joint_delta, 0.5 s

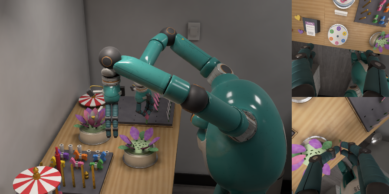R joints 128 57 -105 109 -63 84 22, 398 -159 184, -8 -22 -97, -68 -70 21, 1, tips 0 -9 145, 12 8 146, -12 9 146. L joints 141 67 -109 52 -60 114 -79, 489 375 440, 0 1 -100, 0 -100 -1, 126, tips 0 75 145, 12 -74 147, -12 -74 147. Torso joints 474. Base. Camera 344 1600 1148, 2 -89 -45, -100 -2 -2

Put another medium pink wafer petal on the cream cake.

R506229568333465555344499t500503499i500496498m500496498 L497499500500501498500500 T501 B500500500
